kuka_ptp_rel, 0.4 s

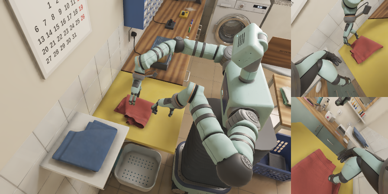R joints 95 33 -68 74 120 -65 -4, 557 70 1002, 2 7 -100, 20 98 7, 51, tips 13 8 104, 18 71 105, 4 71 105. L joints 123 93 -86 140 111 -85 95, 403 203 1103, 1 0 -100, -99 12 -1, 50, tips 13 -8 105, 18 -71 105, 4 -71 105. Torso joints 217. Base. Camera 410 744 1810, 9 -65 -75, -98 -19 4

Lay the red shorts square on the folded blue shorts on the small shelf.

R: PTP_REL {A1 -2.39, A2 6.62, A3 0.17, A4 5.14, A5 1.91, A6 -0.01, A7 -2.29}
R: GRIP(51.1)
L: PTP_REL {A1 -0.27, A2 -0.06, A3 -0.12, A4 0.03, A5 -0.36, A6 0.22, A7 0.00}
SET_torso({t1 1.2})
